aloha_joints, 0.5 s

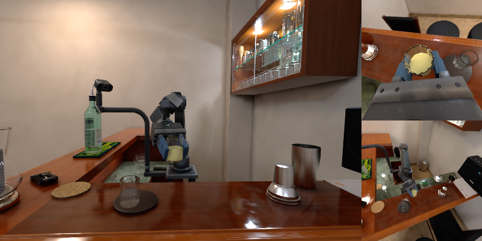R joints 10 23 76 50 34 119, 605 -54 129, 82 29 -49, 34 -94 1, 45. Camera 1086 -63 245, -100 5 -6, 5 100 1
[0.166, 0.408, 1.334, 0.875, 0.588, 2.079, 0.48]

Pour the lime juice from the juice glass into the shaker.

[-0.076, 0.405, 1.262, 0.675, 0.632, 2.183, 0.42]
